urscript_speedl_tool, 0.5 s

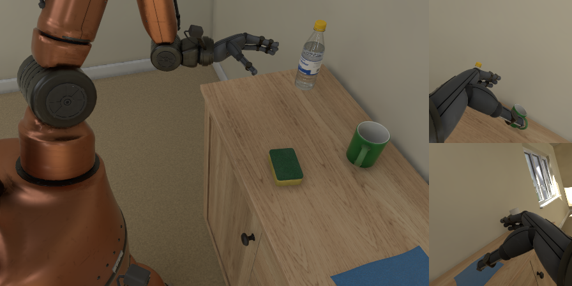R 80 452 118, 84 19 51, 54 -33 -78, 81, tips 13 -10 103, 18 89 104, 3 90 105, -11 90 102. L 122 443 662, 84 17 -51, -53 13 -84, 81, tips 13 10 103, 18 -89 104, 3 -89 105, -11 -90 102. Camera 1548, 2 74 67, 100 -3 0

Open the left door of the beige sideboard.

speedl(in_tool([0.000, 0.000, 0.000, 0.00, 0.00, 0.00]), a=5) # right
rq_move(0) # right
set_thumb([0.000, 0.000, 0.000]) # right
set_index([0.000, 0.000, 0.000]) # right
set_middle([0.000, 0.000, 0.000]) # right
set_ring([0.000, 0.000, 0.000]) # right
speedl(in_tool([0.000, 0.003, -0.002, -0.16, -0.13, 0.42]), a=5) # left
rq_move(48) # left
set_thumb([0.000, -0.029, 0.006]) # left
set_index([0.000, 0.022, 0.004]) # left
set_middle([0.000, 0.014, 0.002]) # left
set_ring([0.000, 0.017, 0.000]) # left
